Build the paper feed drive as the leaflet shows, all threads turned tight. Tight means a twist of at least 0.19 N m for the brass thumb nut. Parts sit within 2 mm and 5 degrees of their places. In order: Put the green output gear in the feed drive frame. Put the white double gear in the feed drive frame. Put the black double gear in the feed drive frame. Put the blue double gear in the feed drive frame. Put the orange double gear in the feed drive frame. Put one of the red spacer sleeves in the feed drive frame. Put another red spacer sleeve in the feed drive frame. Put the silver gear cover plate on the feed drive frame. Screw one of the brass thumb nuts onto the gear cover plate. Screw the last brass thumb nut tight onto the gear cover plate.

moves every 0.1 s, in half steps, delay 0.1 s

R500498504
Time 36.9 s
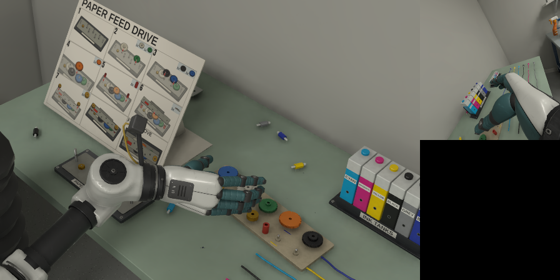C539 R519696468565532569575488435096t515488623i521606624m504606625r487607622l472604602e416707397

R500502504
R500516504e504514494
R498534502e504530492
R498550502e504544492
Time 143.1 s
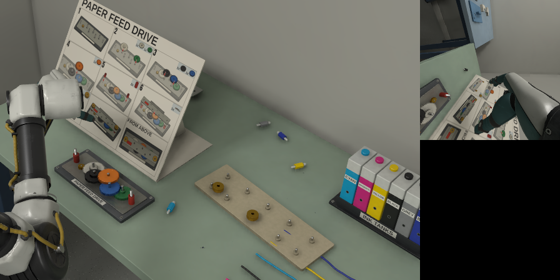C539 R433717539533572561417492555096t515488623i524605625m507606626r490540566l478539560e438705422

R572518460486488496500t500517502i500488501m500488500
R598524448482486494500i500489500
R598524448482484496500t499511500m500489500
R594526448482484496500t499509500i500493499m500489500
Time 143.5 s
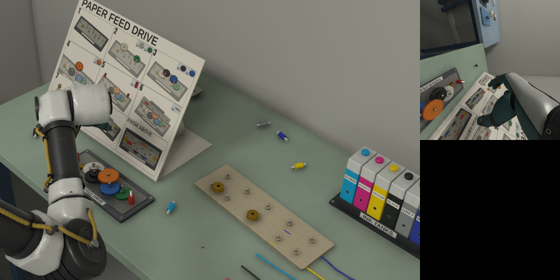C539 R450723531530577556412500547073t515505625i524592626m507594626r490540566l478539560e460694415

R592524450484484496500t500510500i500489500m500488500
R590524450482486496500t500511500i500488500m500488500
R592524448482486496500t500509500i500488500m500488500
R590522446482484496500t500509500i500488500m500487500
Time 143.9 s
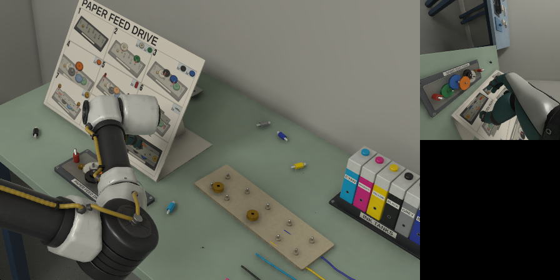C539 R466728522527582551408507539050t515515625i524580625m507580626r490540566l478539560e473681411

R592520442482484496500t500509500i500488500m500487500
R588518438482484496500t500510500m500494500
R586518434482486496500t500504500i500494500m500494500
R582516430482486496500t500502499i500499500m500498499
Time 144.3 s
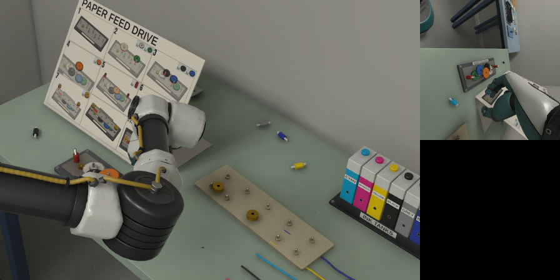C539 R485733510525586544405513527026t515526625i524567625m507567626r490540566l478539560e483665409

R580514430480484496500t500505498i499497499m500495498l501500499
R580514430480484496500t500501500i500499500m500499500l501500500
R580512430482484496500t500504500i500497500m500498500l500500499
R574512424482486496500t501507498i500496499m500497499r500500497l500500498
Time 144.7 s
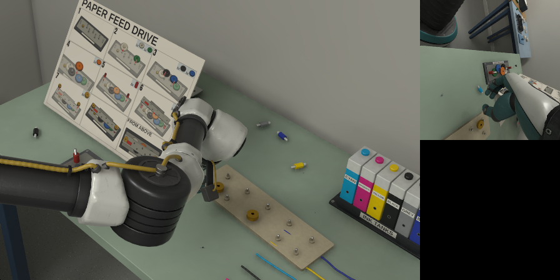C539 R502736496523591535403519515021t515529624i524565625m507564625r490540566l479539560e485659410

R568512416482486496500t500501500i500499500m500501500r500500501l500501500
R558510410482486496500i500501500r500500501l501500501
R552510402482484494500t499496501
R544506398482484494500
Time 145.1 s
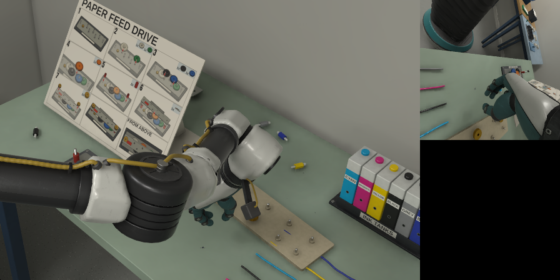C539 R516740479522594527402522502018t515531624i524563625m507564625r490540566l479539560e486657410

R540506396484486496500
R540504394488492498500
R538506396
R536504396
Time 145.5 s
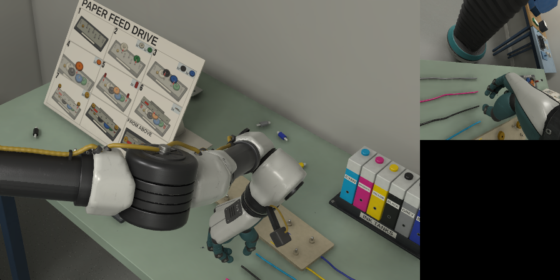C539 R525742458522596520403524492020t515529624i524564625m507565625r490540566l479539560e488649407

R534504402
R520498438
R502496472
hold
